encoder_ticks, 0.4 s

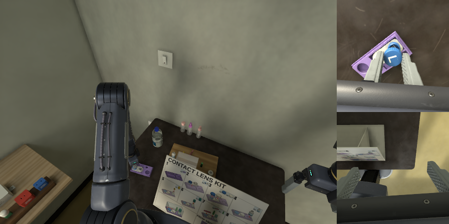R joints -26 -3 -23 112 -22 73 9, 338 -276 1121, 0 0 -100, 0 -100 0, 110. L joints 14 51 -29 111 23 12 90, 352 387 772, 0 0 -100, 59 81 0, 29. Torso joints 571. Base. Camera 48 34 1589, 66 29 -69, 40 -91 0
1756,2009,1781,3327,1793,2877,2154,110,2210,2623,1723,3315,2312,2183,3077,29,571,0,0,2048

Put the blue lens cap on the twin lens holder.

1756,2009,1781,3327,1792,2877,2155,110,2227,2638,1735,3306,2317,2172,3073,20,571,0,0,2048
